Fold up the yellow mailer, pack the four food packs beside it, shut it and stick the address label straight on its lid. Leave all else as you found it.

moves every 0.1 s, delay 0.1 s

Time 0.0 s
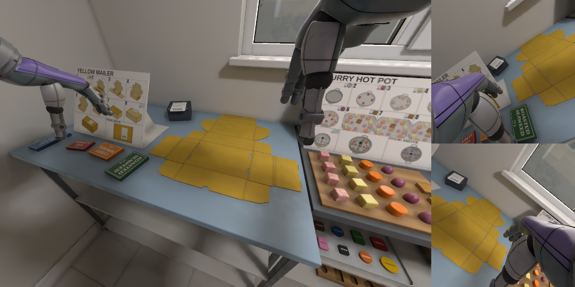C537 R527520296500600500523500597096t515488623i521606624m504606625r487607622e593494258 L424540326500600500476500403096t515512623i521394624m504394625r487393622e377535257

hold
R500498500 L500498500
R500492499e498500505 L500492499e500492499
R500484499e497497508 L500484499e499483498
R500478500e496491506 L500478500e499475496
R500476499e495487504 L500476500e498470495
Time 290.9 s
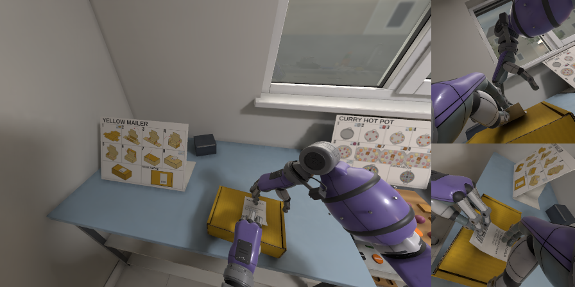C537 R544610314517598486413521545073t515503624i521591626m504591625r488592622e591582252 L529612301534559573488580441000t514457623i523446625m506445624r490457556e436610233

R498512500
R500510500
R500508500
R501507500
hold
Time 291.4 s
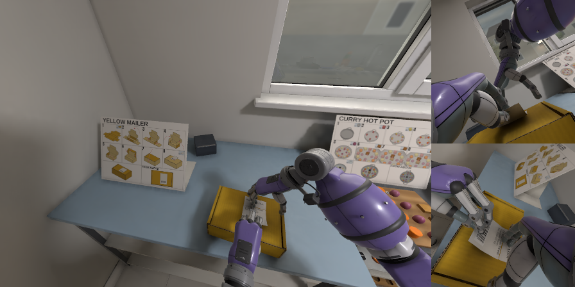C537 R543615314516598487413520545072t515503624i521590626m504589624r488592622e591584251 L529612301534559573488580441000t514457623i523446624m506445624r490457556e436610233

Rm499503501
Rm499504501
Lt500492497i500504499m500504498
Rm499505502 Lt500497499i500501499m500501499
Lt500501500i500499500m500499500
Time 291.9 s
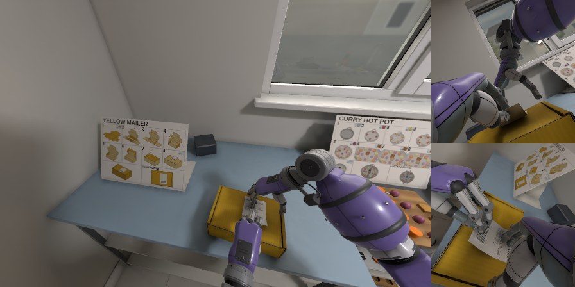C537 R543615314515598487413519545072t515503624i521590626m504588624r488592622e591584251 L529612301534559573488580441000t514457623i523446625m506445624r490457556e436610233

Rm499506502 Lt500502500i500498500m500499500
Lt500502500i500498500m500498500
Rm498507502 Lt500503500i500497500m500497500
Lt500508500i500494500m500494500r500501501
Rm498508502 Lt500514501i500491501m500491501r500501505
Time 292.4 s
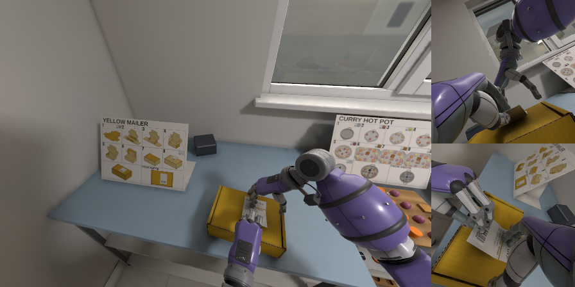C537 R543614314515598487413519545072t515503624i521591626m504588625r488592622e591584251 L529612301534559573488580441003t514461624i523443624m506442624r490457556e436610233

Lt501514500m500494501r500501505
Rm498509502 Lt501511500r500501505
Lt501507499m500499500r500501505
Rm498510502 Lt501504500r500501505
Lt502502500
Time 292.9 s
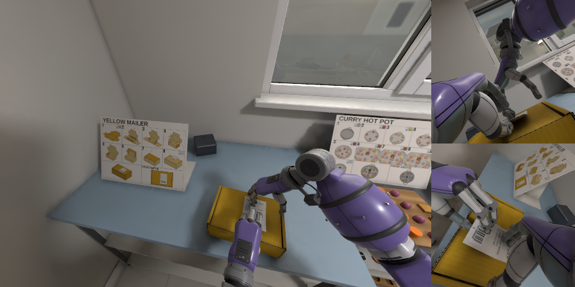C537 R543614314515598487413519545072t515503624i521591626m504588625r488592622e591584251 L529612302534559573488580441026t514476624i523435625m506435625r490459564e436610234

Rm498511501
L500500498t502499500
Rm498512501 L499500495t501497500
L498501493t499496500
Rm499512501 L497501491t499496500
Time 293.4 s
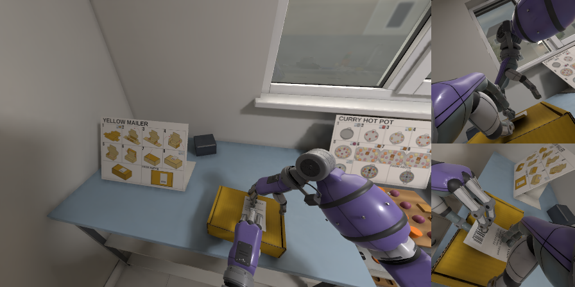C537 R543614314515598487413519545072t515503624i521591626m504589625r488592622e591584251 L529612300534559573488580441026t516475624i523435625m506434625r490460566e436610233

L496500490
L493499489
Rm499513501 L488498489
L479496493
R500506499 L470493498e470490501
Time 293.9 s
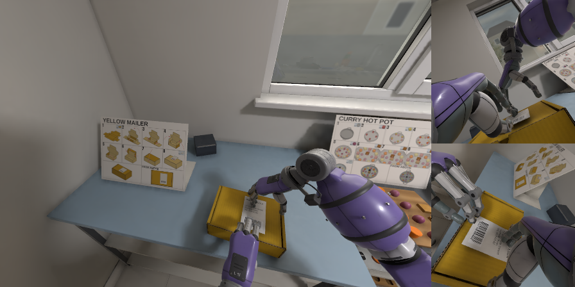C537 R543614314515598487413519545073t515503624i521591626m504590625r488592622e591584251 L526612295534559573488580441023t515472624i523435625m506434625r490460566e432609229

R499507494 L464491503e463487504
R497507487m499513501 L462489508e462484506
R495507483 L460489513e461480509
R494507481 L457489518e459476513
R494508481 L457489521e460473515
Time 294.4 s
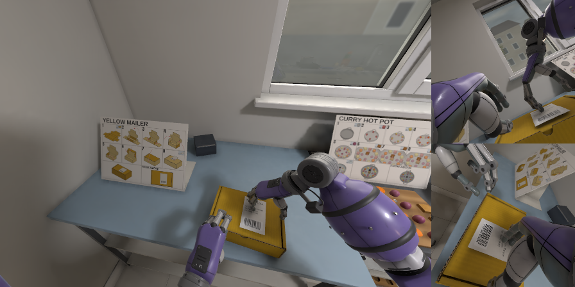C537 R541614310515598488413519546076t515503624i521591626m501596625r487592622e592585248 L504606298535559573488580441023t515472624i523435625m506434625r490460566e412601231

R495508482m503505501 L458489521e461469516
R495508481m505502501 L458488521e462463517
R495508480m506499502 L462489519e467462515
R496508480m505497502 L476493512e481476509
R496506482m504495502 Le494493503
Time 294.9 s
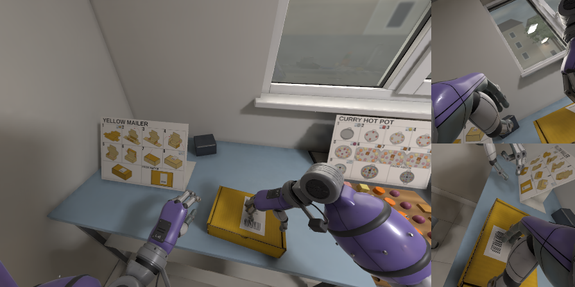C537 R539615302515598489413518546078t515502624i521591626m503599625r487592622e594587242 L483600308535559573488580441023t515472624i523435625m506434625r490460566e391582240

R497504483m504494502
R499499486m504493501
R502489491m503494501
R507479494m500496500
R521478490m498499499
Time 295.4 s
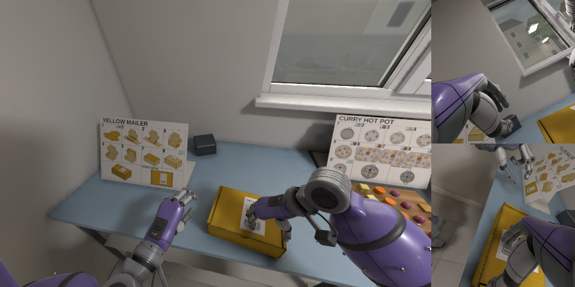C537 R538611295516598487413520545073t515502624i521591626m507591627r487592622e595587240 L482599308534559573488580441023t515472624i523435625m506434625r490460566e389580241

R535482484m497500499
R543484481
R545485480
R543486480
R544485480
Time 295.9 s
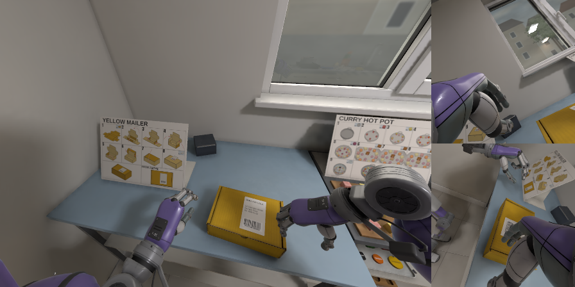C537 R558601286516598486413521545073t515502624i521591626m504590626r487592622e607578229 L482599308534559573488580441023t515472624i523435625m506434625r490460566e389580240

R543485481
R540486482
R526491489
R509497496
hold
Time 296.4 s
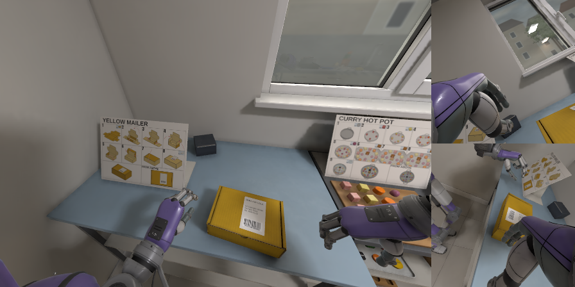C537 R576595278516598486413521545073t515502624i521591626m504590626r487592622e618563212 L482599308534559573488580441023t515472624i523435625m506434625r490460566e389580241

hold
hold
hold
hold
hold
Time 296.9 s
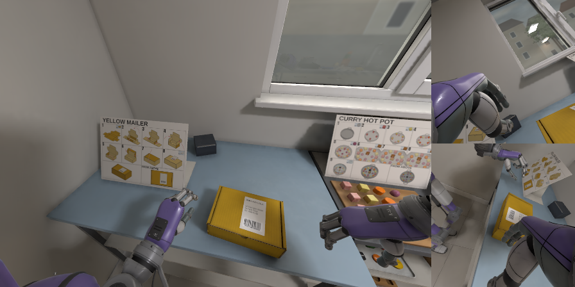C537 R576595278516598486413521545073t515502624i521591626m504590626r487592622e618563212 L482599308534559573488580441023t515472624i523435625m506434625r490460566e389580240

hold
hold
hold
hold
hold
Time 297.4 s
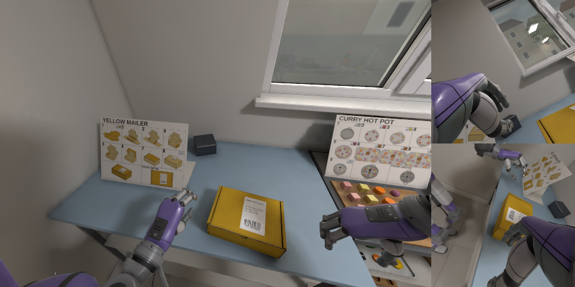C537 R576595278516598486413521545073t515502624i521591626m504590626r487592622e618563212 L482599308534559573488580441023t515472624i523435625m506434625r490460566e389580240

done
